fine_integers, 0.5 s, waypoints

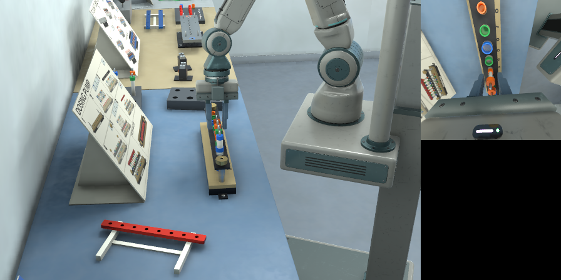R 346 234 120, -7 20 -98, -91 -40 -2, 30. Base. Camera -135 1564 844, 31 -82 -48, -94 -35 -1
34559,23363,12035,-25168,16377,2528,2967,0,0,0

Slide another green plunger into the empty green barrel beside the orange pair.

34865,23278,17468,-25285,16397,2657,2967,1,1,-3
